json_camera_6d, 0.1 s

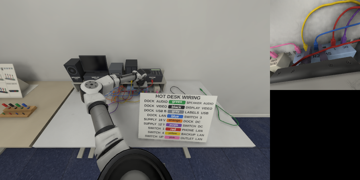R 43 10 838, 0 55 84, -100 0 0, 24. Base. Head 0 43. Camera 622, 0 -73 -68
{"arm": {"position": [0.043, 0.010, 0.838], "rotation": [0.005, 0.837, -0.547, -1.000, 0.004, -0.003], "gripper": 0.024}, "base": [0.000, 0.000, 0.000], "head": [-0.001, 0.751]}

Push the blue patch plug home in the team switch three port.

{"arm": {"position": [0.042, 0.019, 0.847], "rotation": [0.005, 0.838, -0.546, -1.000, 0.003, -0.005], "gripper": 0.024}, "base": [0.000, 0.000, 0.000], "head": [-0.002, 0.751]}
